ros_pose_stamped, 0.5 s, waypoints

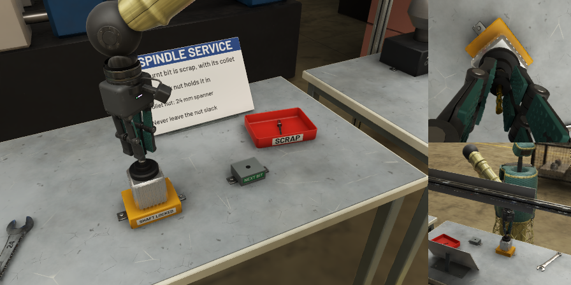R 704 -103 179, 1 0 -100, -17 99 0, 20. Base. Camera 203 180 568, 58 -57 -58, -73 -68 -5
pose: {position: {x: 0.7040, y: -0.1030, z: 0.1785}, orientation: {x: -0.085, y: 0.996, z: 0.002, w: 0.004}}
gripper: {position: 0.0198}
base: {forward: 0.0000, left: 0.0000, turn_left: 0.000}

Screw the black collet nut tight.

pose: {position: {x: 0.7032, y: -0.1014, z: 0.1781}, orientation: {x: 0.419, y: 0.908, z: 0.004, w: -0.002}}
gripper: {position: 0.0000}
